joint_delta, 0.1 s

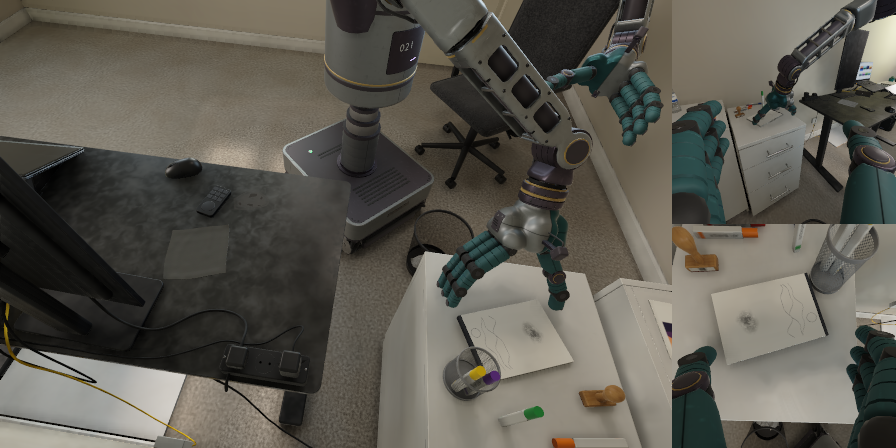R joints 28 76 34 74 69 -58 8, 903 -357 767, 34 -38 -86, -65 -75 7, 202, tips 0 -131 224, 37 128 227, 0 128 227, -37 128 227. L joints 39 63 16 92 58 64 -63, 721 95 994, 26 -96 -7, -97 -26 1, 202, tips 0 120 232, 37 -117 234, 0 -117 234, -37 -117 234. Torso joints 168. Camera 917 -890 1494, -45 38 -81, 60 80 4

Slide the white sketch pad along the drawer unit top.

R508491480519437552485500t500499500i500501500m500501500r500501500
